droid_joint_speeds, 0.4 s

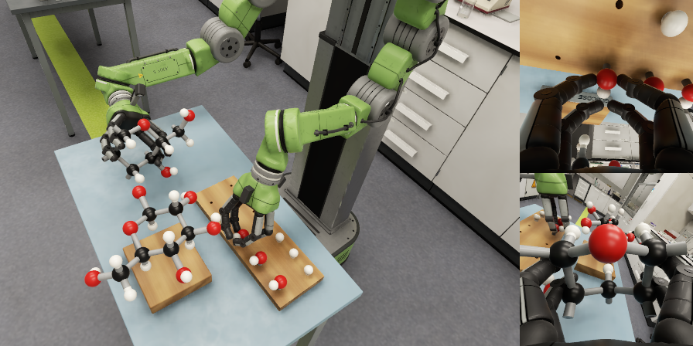R joints 7 21 2 65 116 -103 -2, 593 -9 144, 20 97 -11, 85 -12 52, 92, tips 16 -55 146, 18 53 145, -18 54 145, -18 -48 146. L joints 4 -25 45 89 147 101 64, 507 238 57, 42 7 -91, -17 99 0, 22, tips 19 19 146, 18 -19 146, -18 -11 143, -18 9 143. Torso joints 733. Base. Camera 781 573 716, -47 -50 -73, -78 62 8

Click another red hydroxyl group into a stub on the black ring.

[0.00, -0.01, 0.02, 0.04, -0.02, -0.06, -0.06, 0.38, 0.000, 0.000, 0.000, 0.000, 0.000, 0.000, 0.000, 0.000, 0.000, 0.000, 0.000, 0.000, 0.00, 0.00, 0.02, 0.01, -0.01, 0.03, -0.01, 0.94, 0.000, -0.005, 0.001, 0.000, 0.001, 0.003, 0.000, 0.000, 0.000, 0.000, 0.000, 0.000, 0.000, 0.000, 0.000, 0.000]
